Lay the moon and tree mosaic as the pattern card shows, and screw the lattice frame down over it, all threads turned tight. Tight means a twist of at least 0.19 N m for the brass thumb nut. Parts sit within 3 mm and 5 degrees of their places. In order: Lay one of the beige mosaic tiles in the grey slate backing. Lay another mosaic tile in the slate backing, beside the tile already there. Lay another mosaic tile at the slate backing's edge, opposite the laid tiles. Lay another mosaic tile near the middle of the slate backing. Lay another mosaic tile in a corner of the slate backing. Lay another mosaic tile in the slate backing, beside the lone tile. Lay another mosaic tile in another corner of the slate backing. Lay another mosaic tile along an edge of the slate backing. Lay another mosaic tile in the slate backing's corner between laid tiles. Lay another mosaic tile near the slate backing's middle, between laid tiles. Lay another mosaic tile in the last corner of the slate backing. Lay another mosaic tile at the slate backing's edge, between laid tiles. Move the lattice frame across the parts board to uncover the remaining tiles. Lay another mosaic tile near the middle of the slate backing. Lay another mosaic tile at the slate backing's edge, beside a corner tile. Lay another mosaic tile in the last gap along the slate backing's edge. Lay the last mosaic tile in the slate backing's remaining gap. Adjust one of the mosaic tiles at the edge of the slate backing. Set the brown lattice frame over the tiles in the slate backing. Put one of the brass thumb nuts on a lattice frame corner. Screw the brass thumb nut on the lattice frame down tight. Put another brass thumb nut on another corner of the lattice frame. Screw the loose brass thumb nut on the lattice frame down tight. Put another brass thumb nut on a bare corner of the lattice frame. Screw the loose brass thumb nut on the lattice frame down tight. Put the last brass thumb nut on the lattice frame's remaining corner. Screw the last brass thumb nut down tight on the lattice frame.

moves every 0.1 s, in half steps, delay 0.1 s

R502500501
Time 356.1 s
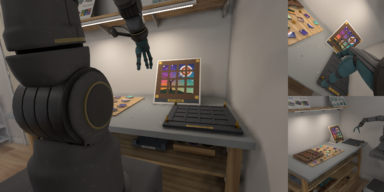C512 R500500400500600500543500590080t513490603i518589604m503590605e470444301

R502506501
R502518501e500518500
R502536501e500536500
R502554501e500550500
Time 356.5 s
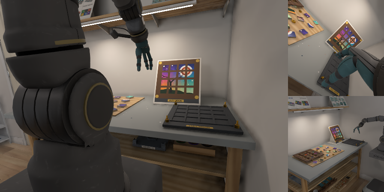C512 R500504400500600500543500590080t513490603i518589604m503590605e470446301

R502560501e499552502
R502558501e500550500
R502550501e500550500
R502538501e501550498
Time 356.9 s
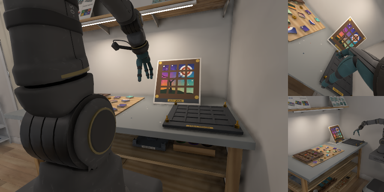C512 R501513400500600500543500590080t513490603i518589604m503590605e470455301

Re501534498
hold
hold
hold
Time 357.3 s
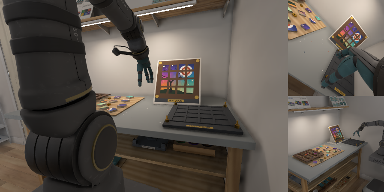C512 R501515400500600500543500590080t513490603i518589604m503590605e470460301

hold
R496502501
R473512507500498500500t500506501i500494501m500494500
R444526514t500511501i500489501m500488500
R407544521500496500500t500511501i500487501m500488500
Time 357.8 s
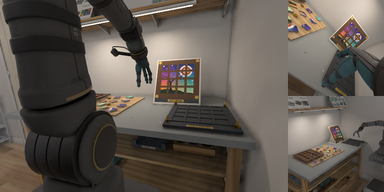C512 R495518402500600500542500591070t513498605i518580606m503581605e470460301

R378558523500494500500t500509500i500493500m500493500
R360564520499492502500t500508500i500496500m500498500
R355566517499492502500t500501500i500500499m500498500
R354566511499494502500t500503500i500499500
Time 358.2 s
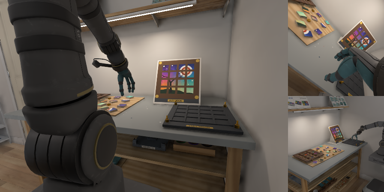C512 R474528405500600500539500592058t513505605i518575605m503577605e469460305

R355566507500494500500t501514499i500492500m500494499
R355566500502494501500t500501500i500498500m500498500
R358564495501492502500t500504500i500496500m500497500
R380554493501494502500t499494500i500503500m500500501
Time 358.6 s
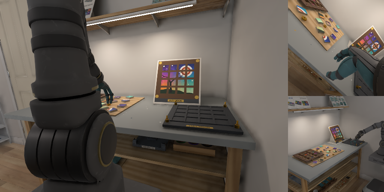C512 R445541406500600500535500594049t513510605i518571605m503573605e468460314

R407540492i500502500
R448524494t500496500
R478510496
hold
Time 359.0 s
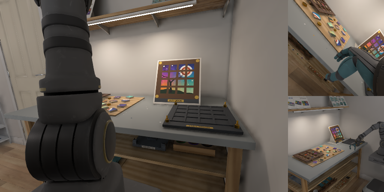C512 R435545405500600500534500594054t513506605i518573605m503573606e467462321

hold
R502498501500498500500
hold
hold
hold
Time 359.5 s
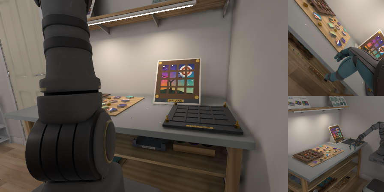C512 R435545405500600500533500594054t513506605i518573605m503573606e467462321

B502504500
B506511501
B511520502
B515528503
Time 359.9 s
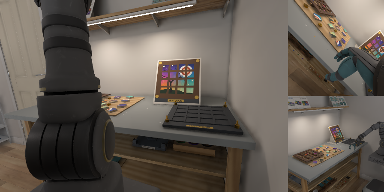C512 R433545407500600500533500594054t513506605i518573605m503573606e464462324

B519535503
B522542504
B526549504
B529554505
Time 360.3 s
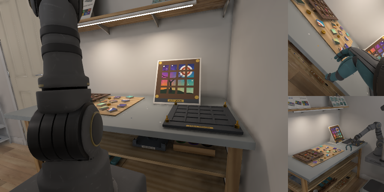C512 R422545421500600500532500595054t513506605i518573605m503573606e453462339

B531558505
B533562506
B534564506
B535565506
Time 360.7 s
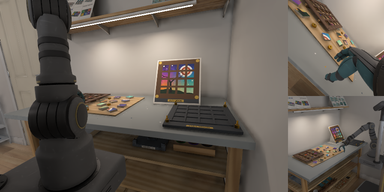C512 R401545445500600500530500595054t513506605i518573605m503573606e435462362

B534565506
B534564506
B533561505
B531558505
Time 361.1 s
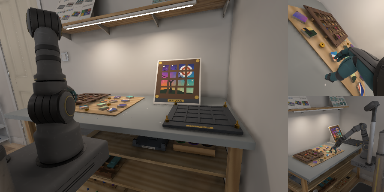C512 R383545465500600500529500596054t513506605i518573605m503573606e416462385

B528554505
B526549505
B523542504
B519535503
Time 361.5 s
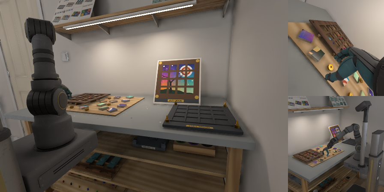C512 R366545484500600500528500596054t513506605i518573605m503573606e401462403

B514527502
B510519502
B506511501
hold
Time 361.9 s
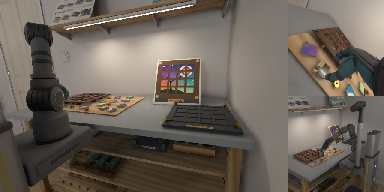C512 R358545493500600500527500596054t513506605i518573605m503573606e395462411

hold
hold
hold
R499520496t500498500i500502500m500502500
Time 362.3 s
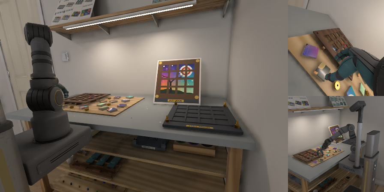C512 R357545493500600500527500596054t513506605i518573605m503573606e394462411

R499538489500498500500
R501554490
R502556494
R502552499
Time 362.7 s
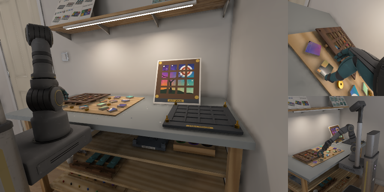C512 R357552492500600500526500596057t513505605i518574605m503575606e394463414

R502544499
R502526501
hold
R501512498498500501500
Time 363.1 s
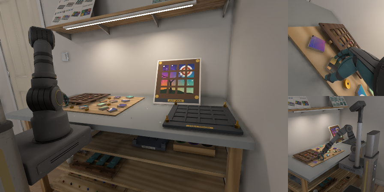C512 R357557492501600501526499596058t513504605i518575605m503575605e393464417

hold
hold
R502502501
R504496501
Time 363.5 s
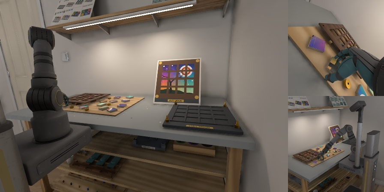C512 R357557492501600502526498596058t513504605i518575605m503575605e393464417

R514494508493496502500
R524496513493494502500
R524502513
R513508506m500499500
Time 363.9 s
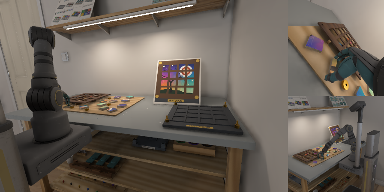C512 R360557493500600498524502597058t513504605i518575605m503575606e394464416

R506516502
R502520499
R502516501
R500508500
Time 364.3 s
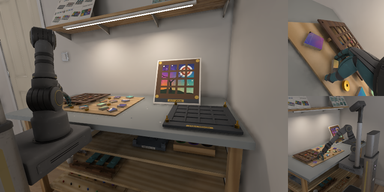C512 R360560493500600498524502597058t513504605i518575605m503574605e394464418

hold
hold
Rt500502500i500497500m500497500
Rt500504500i500495500m500495500
Rt500504500i500495500
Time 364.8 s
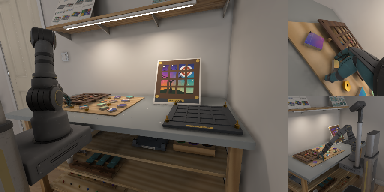C512 R360560493500600499524501597056t513505605i518573605m503574605e394464418

Rt500504500i500495500m500495500
Rt500504500i500495500m500495500
Rt500504500i500495500m500495500
Rt500504500i500495500m500495500
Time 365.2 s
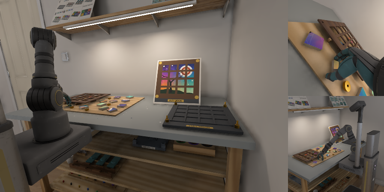C512 R360560494500600499524501597048t513510605i518570605m503570605e394464418

Rt500504500i500495500m500495500
Rt500504500i500495500m500495500
Rt500504500m500495500
Rt500504500i500495500m500495500
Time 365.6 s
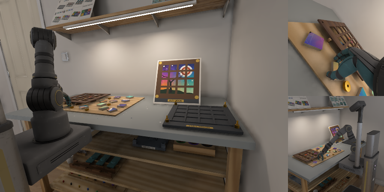C512 R360560494500600499524501597040t513514605i518569605m503565605e394464418

Rt500504500m500495500
Rt500504500i500498500m500495500
Rt500504500i501500500m500495500
Rt500504500m500498500
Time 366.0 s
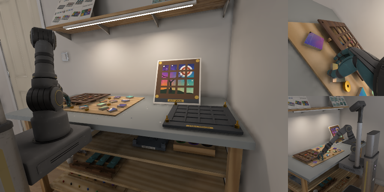C512 R360560494500600499524501597032t513519605i518568605m503559605e394464418

Rt499505500m500501500
R502504499t499501500i500499500m500499500
Rt500505499i500496500m500497500
Rt500509498i499493500m500495499
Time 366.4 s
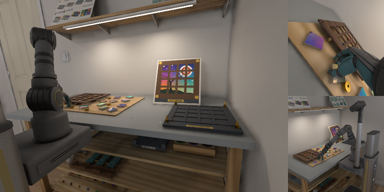C512 R360560493500600499524501597030t513521605i518569605m503558605e394464418

Rt501512496i499491499
R502500499t500508497i499491499m500496498
R502480499500500500500t500505499i500491499m501495499
R506456502m501495499
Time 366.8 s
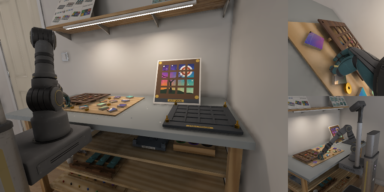C512 R360559493500600499524502597013t514531602i517560605m503553604e394464418

R529430516502506501500t499501500i501500500m500498500
R557424534502514501500t499500500i500501500
R597440555500526500500t500502500i500499500m500499501
R613466559500530500500t499497503i500498501m500498502
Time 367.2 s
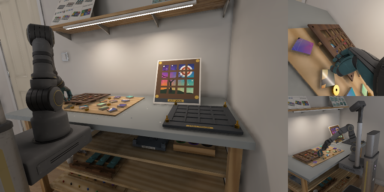C512 R368547498499600500531500595010t513532602i518559604m504551604e396462412

R582488543t499498502i500498501m500497501
R540496519500510500500t500500501i500497500m500496500
Rt500504500i500495500m500495500
Ri500495500m500495500
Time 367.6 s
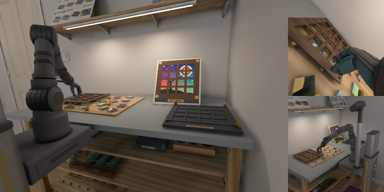C512 R379546503499600499539501592006t513532604i518555605m504547605e398463414

Rt500503500i500496500m500495500
Rt500501500i500496500m500501500
R499500496500482500500t500490500i500503500m500511500
R494500492501460498500t500484500i500510500m500516500
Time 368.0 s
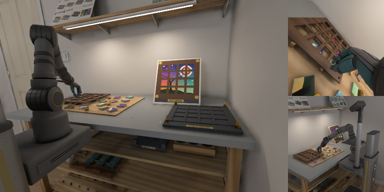C512 R379546503499600499538501593004t513532604i518551605m504547605e398463413

R491500487502440499500t500480500i500515500m500517500
R490500485500430500500t500480500i500517500m500517500
R492500483500426500500t500485500i500513500m500515500
R492498485500426500500
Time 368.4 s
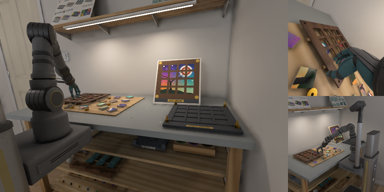C512 R377546500501600499493501600050t513508605i518571605m504570605e399461409

R491500487502426501500
R491500487499426502500t500499500
R489502487499424502500e551508518
R486504482499408502500
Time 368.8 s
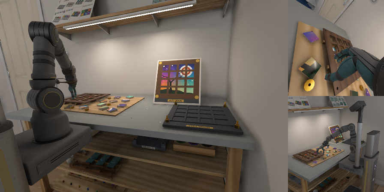C512 R375546498501600499456501590054t513506605i518573605m504573605e404461409

R483508479499392502500
R481512476499378502500
R482516474499374502500
R482518474499372502500
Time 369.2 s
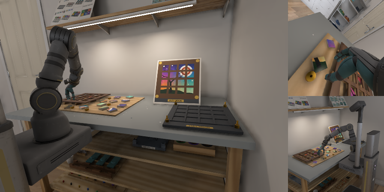C512 R371548494501600500409501541054t513506605i518573605m504573605e421468419

R482520474499374502500
R485518477500392500500
R490514483498416499500
R495508488498450499500
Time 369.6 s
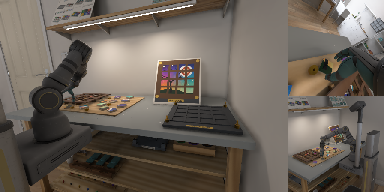C512 R368551490500600501403500475054t513506605i518573605m504573605e427480433

R498504493498476499500
hold
hold
hold
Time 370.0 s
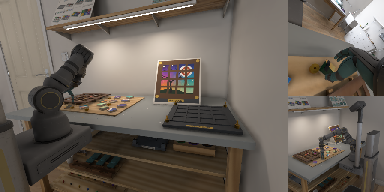C512 R368552489500600500406500465054t513506605i518573605m504573605e426482435

R503512503t500498500i500502500m500502500
R503526503
R503538503
R501538502502500501500
R502526501
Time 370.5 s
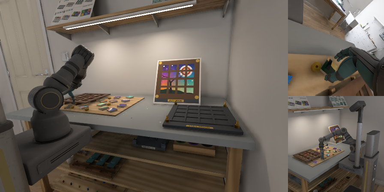C512 R368557490500600500406500465057t513504605i518574605m504574605e427484437

hold
hold
hold
hold
hold
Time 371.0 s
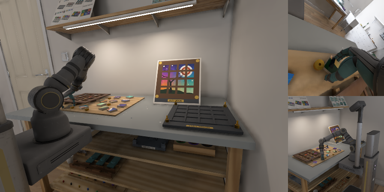C512 R368559490500600501406500465058t513504605i518574605m504574605e427485437

hold
hold
R502498501
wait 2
Rt500505500i500495500m500495500
hold
Ri500495500m500495500
Rt500504500i500495500m500495500
Rt500504500i500495500m500495500
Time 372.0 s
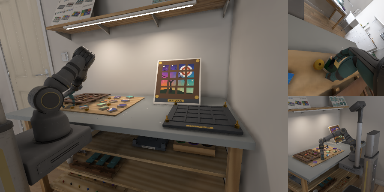C512 R368559490500600501406500465046t513509605i518568605m504568605e427485437

Rt500504500i500495500m500495500
Rt500503500i500499500m500499500
Rt500508499i500497499m500499499
Rt501513499i500494499m500497499
Ri500493499
R501486498t501513498i500491499m500494499
